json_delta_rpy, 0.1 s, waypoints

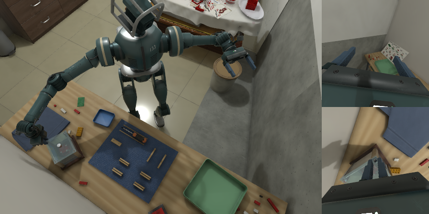R 412 -666 148, 1 0 -100, -100 2 -1, 15. L 441 451 523, 98 16 -13, 16 -99 1, 110. Base. Camera 965 -102 1308, -47 12 -88, 23 97 1

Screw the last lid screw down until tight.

{"right": {"position": {"x": -0.1, "y": 0.4, "z": 0.3}, "rotation": {"roll": -0.5, "pitch": -0.1, "yaw": 29.5}}, "left": {"position": {"x": 0.1, "y": 0.0, "z": -0.6}}, "base": {"forward": 0.1, "left": 0.3, "turn_left": 0.0}}
